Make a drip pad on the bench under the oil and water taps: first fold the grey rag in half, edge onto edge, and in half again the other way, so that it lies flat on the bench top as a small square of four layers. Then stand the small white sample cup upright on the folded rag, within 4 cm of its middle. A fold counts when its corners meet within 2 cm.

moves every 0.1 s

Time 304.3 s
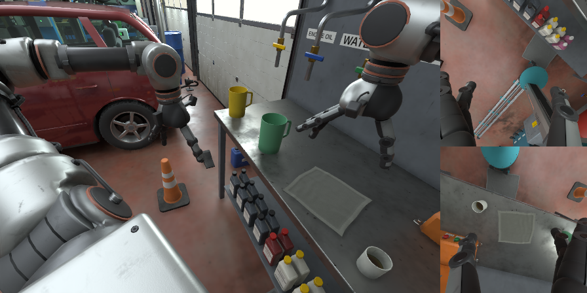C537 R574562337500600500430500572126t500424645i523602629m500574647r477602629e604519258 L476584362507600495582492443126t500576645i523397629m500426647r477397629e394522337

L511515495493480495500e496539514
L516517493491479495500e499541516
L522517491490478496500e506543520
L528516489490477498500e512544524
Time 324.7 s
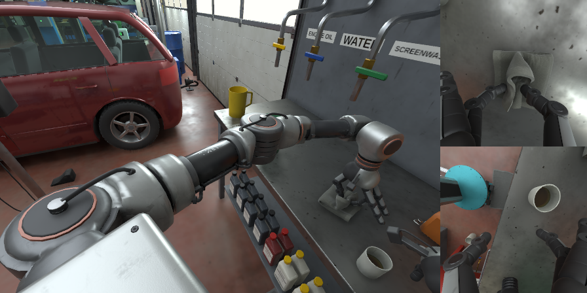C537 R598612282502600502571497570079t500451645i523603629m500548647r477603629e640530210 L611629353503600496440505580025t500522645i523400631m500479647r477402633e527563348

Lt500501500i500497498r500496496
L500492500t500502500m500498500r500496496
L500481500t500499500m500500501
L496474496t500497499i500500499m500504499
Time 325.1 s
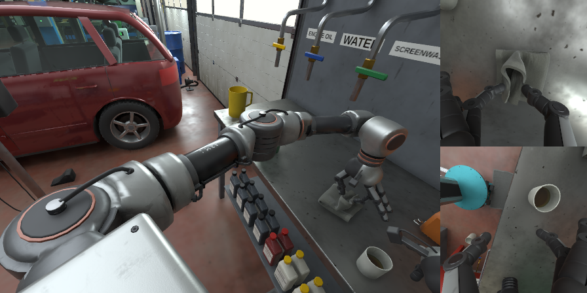C537 R598612282502600502571497570079t500451645i523603629m500548647r477603629e640530210 L611623353503600496440505580027t500523645i523398629m500478647r477402633e527561348

L491473489t500493498i500504503m500510497r500498498
L486485482t500499500i500499500m500501500r500496496
L482502477t500501501
L485518480t500503501r500493494
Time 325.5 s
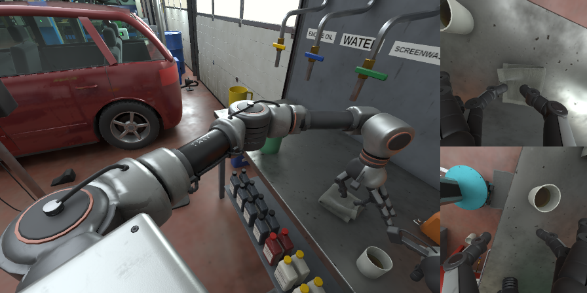C537 R598612282502600502571497570079t500451645i523603629m500548647r477603629e640531211 L605620345503600497440505580021t500520645i523397629m500481646r477403634e521558354

L492528489
R501500500 L497530496r500496496
L499528499
L500514500
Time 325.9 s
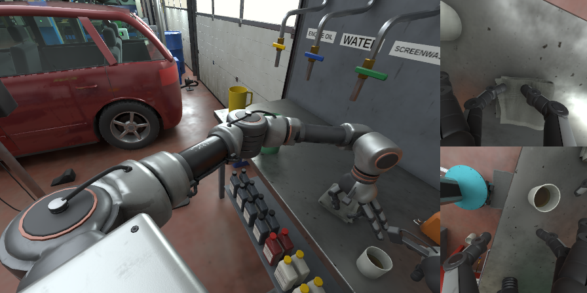C537 R598612282502600502571497570079t500451645i523603629m500548647r477603629e640530210 L603632343503600496440505580023t500521645i523397629m500481647r477398630e519564354

L500495500
L500481500
L500472500
L500473500
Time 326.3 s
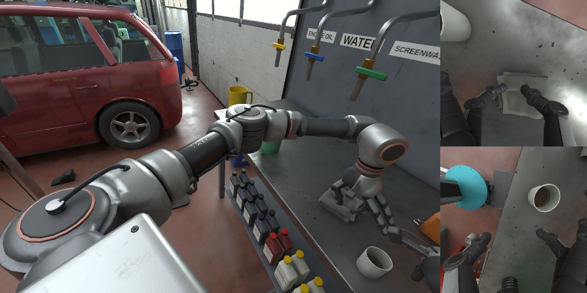C537 R598612282502600502571497570079t500451645i523603629m500548647r477603629e640530210 L603623343503600496440505580023t500521645i523397629m500480647r477398629e519561355

L500480500
L500488500
L500493500
L500496500
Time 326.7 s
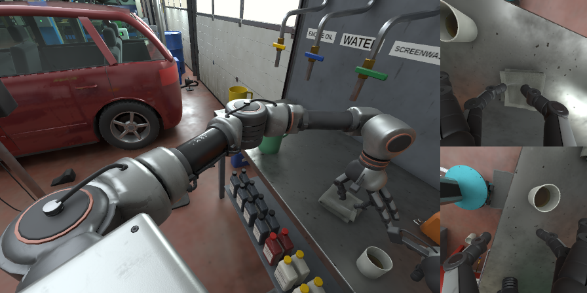C537 R598612282502600502571497570079t500451645i523603629m500548647r477603629e640530210 L603618343503600496440505580023t500521645i523397629m500480647r477398629e519558355

hold
hold
hold
Rt500498501i500498502m500502501r500498502
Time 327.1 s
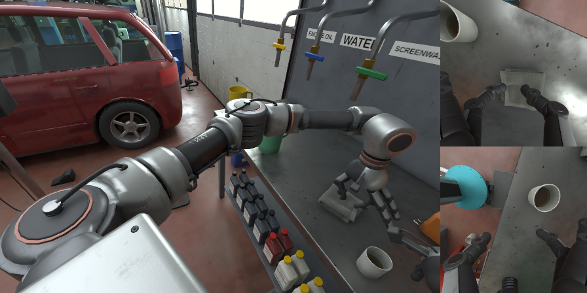C537 R598612282503600502571497570079t500451645i523603629m500548647r477603629e640530210 L603618343503600496440505580023t500521645i523397629m500480647r477398629e519558355

Rt500491502i500491507m500509501r500491507
Rt500484502i500481513m500518501r500481513
Rt500477499i500475515m500518500r500475515
Rt500483499i500479511m500518498r500479511
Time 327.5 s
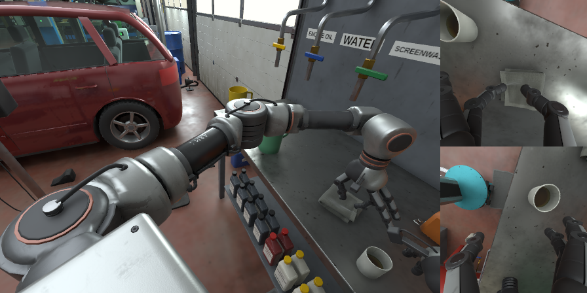C537 R598612282502600502571497570114t500433647i523583642m500565648r477583642e640530210 L603618343503600496440505580023t500521645i523397629m500480647r477398629e519558355

Rt500489499i500487507
Rt500494499i500494503
Rr500498501
Rt500498499m500499500r500498501
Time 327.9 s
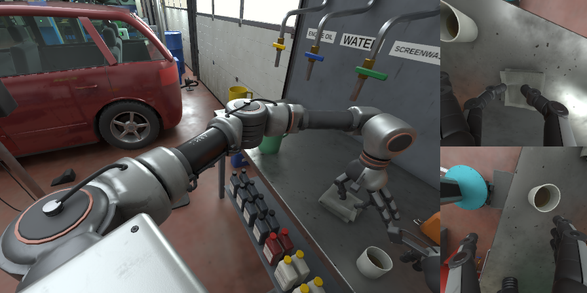C537 R598612282502600502571497570126t500425645i523574647m500573646r477574646e640530210 L603618343503600496440505580023t500521645i523397629m500480647r477398629e519558355

R500500503t500505499i500493500m500493500r500492500 L495499501t500506500m500494500
R501500507t500511500i500488500m500488500r500487500 L486497502t500508500m500492500
R501500511t500511500i500489500m500488500r500488500 L475495504
R502500514t500510500i500489500m500488500r500489500 L464493506501500501500e470492520
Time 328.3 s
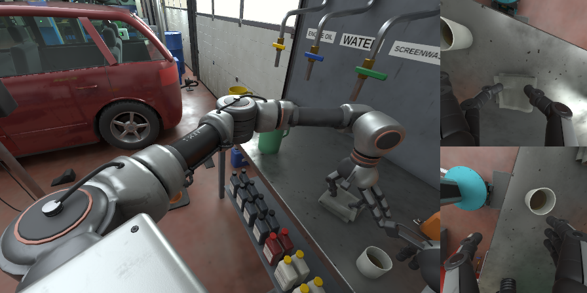C537 R598612286502600502571497570108t500435645i523562647m500561647r477561647e640531213 L595616344503600497440504580037t500528645i523397629m500473647r477398629e514557359

R502500517t500508500i500489500m500488500r500488500 L458491506e464490522
R502500520i500489500m500488500r500488500 L455490505
R503500521t500506500i500489500m500495500r500489500 L454490506500500501500
R503499521t500507499i500496500m500495500r500495500 L454490506
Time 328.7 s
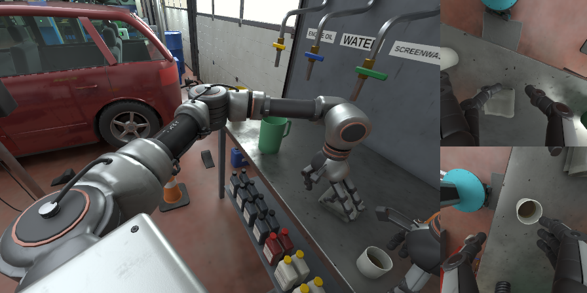C537 R600612294502600502571497570090t500442646i523550647m500550647r477548647e638531219 L576612347502600498441503580039t500529645i523397629m500472647r477398629e496553368

R502500519t500508499i500496500m500496500r500496500 L453490506500500502500
R502500516t500509499i500497500 L453490506501500502500
R502500513t500501500r500496500e495497510 L455490506
R502500510t500511501i500491500m500492500r500492500e496498508 L458491505500500502500
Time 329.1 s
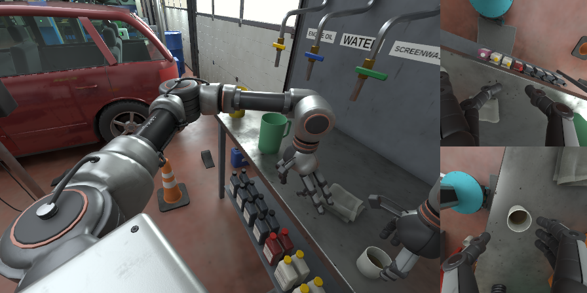C537 R601612301502600502571497570080t500449645i523547647m500546647r477545647e636532224 L556608349501600500441501580039t500529645i523397629m500472647r477398629e478551374

R501500506t500502500i500499500m500499500r500501500 L465492504500500502500
Rt500508500i500497500m500497500r500498500 L476494503
Rt500499499i500503500m500503500r500504500 L487497502
L495499501
